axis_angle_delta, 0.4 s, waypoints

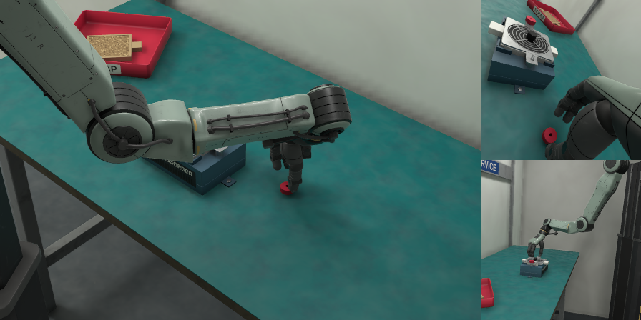R 419 -395 53, 0 0 -100, 90 44 0, 48, tips 19 22 149, 31 90 150, 8 90 150, -13 48 80. Base. Camera -693 -530 992, 76 16 -63, 21 -98 1

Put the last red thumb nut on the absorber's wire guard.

position: 0.0 -0.1 -1.5; rotation: -0.29 0.58 -0.76 0.1; gripper: 3.8; thumb: 0.1 0.6 0.0; index: 0.0 -0.4 0.0; middle: 0.0 -0.5 0.0; ring: 0.0 0.0 0.0
base: 0.0 0.0 0.0
